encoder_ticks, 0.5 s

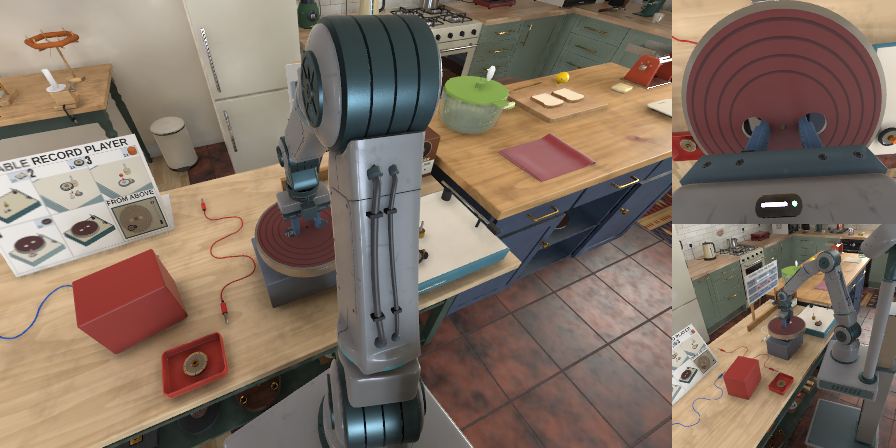R joints 26 17 12 121 -5 43 -1, 456 -111 174, 0 0 -100, -17 -99 0, 38. Torso joints 563. Base. Camera -9 107 735, 57 -37 -73, -55 -84 0
2347,2239,2187,3420,1990,2536,2035,38,563,0,0,2048

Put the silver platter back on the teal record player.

2485,2235,2138,3392,2013,2564,1836,28,564,0,0,2048
